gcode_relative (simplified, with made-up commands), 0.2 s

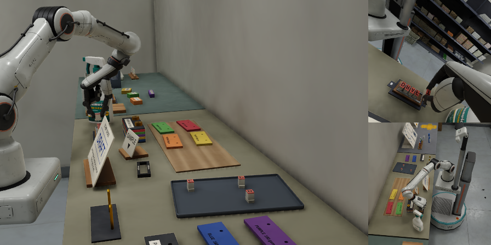R 246 569 88, 0 0 -100, -99 -15 0, 4, tips 22 50 176, 22 85 177, 9 64 89, -14 61 79, -31 59 72. Base. Camera 518 -1075 464, 4 97 -25, 100 -5 -3

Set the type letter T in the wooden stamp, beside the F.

G91 G1 X4.1 Y-3.0 Z-2.8 A-3.8 B-3.0 C0.9 S0.0
